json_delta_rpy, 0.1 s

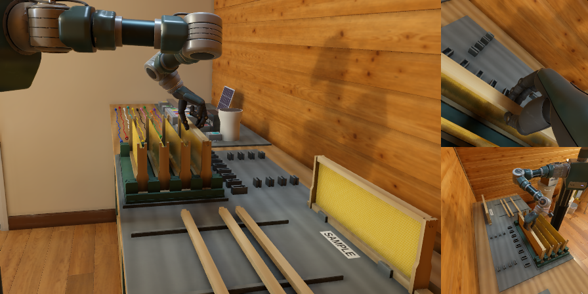R 507 -308 1037, 0 -3 -100, 62 -79 2, 16, tips 15 31 124, 23 62 125, 6 62 125, -10 43 56, -22 41 51. Base. Camera -715 -898 1323, 90 36 -25, 38 -93 3

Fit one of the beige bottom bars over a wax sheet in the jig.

{"arm": {"grip": 0.19, "index": {"index_x": -0.2, "index_y": 1.4, "index_z": 0.3}, "middle": {"middle_x": 0.1, "middle_y": 1.2, "middle_z": 0.2}}}
